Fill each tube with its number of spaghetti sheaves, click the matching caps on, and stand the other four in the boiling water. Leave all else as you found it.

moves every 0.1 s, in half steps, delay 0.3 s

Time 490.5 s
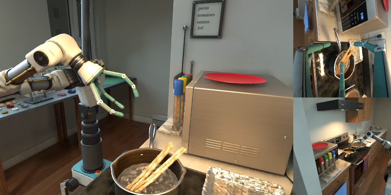C516 R482554411572570503542460419090t500449700i544526699m456525699e355545433

hold
hold
hold
hold
hold
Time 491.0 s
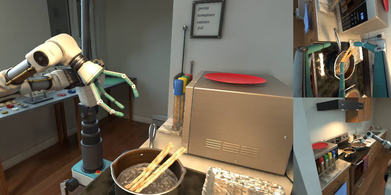C516 R482554411572570503542460419090t500449700i544526699m456525699e355545433

hold
hold
hold
hold
hold
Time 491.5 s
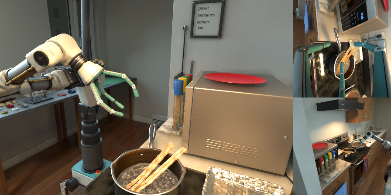C516 R482554411572570503542460419090t500449700i544526699m456525699e356545433

hold
hold
hold
hold
hold
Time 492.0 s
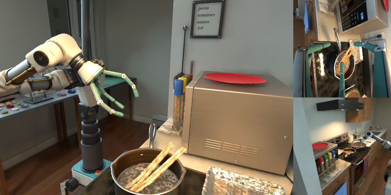C516 R482554411572570503542460419090t500449700i544526699m456525699e356545433

done
